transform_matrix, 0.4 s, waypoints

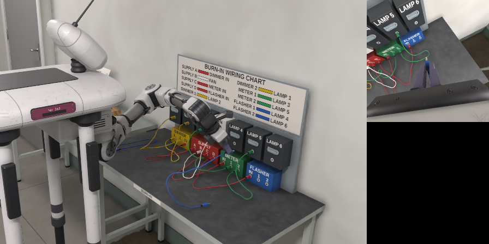R 638 -292 263, 59 -15 -80, -25 -97 -1, 10. Camera -460 -1277 922, 62 70 -35, 76 -65 4
matrix: 0.769 -0.252 0.588 0.638 -0.204 -0.968 -0.147 -0.292 0.606 -0.007 -0.796 0.263; gripper: 0.010

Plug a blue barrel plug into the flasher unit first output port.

matrix: 0.811 -0.080 0.580 0.698 -0.069 -0.997 -0.042 -0.269 0.582 -0.006 -0.813 0.129; gripper: 0.000
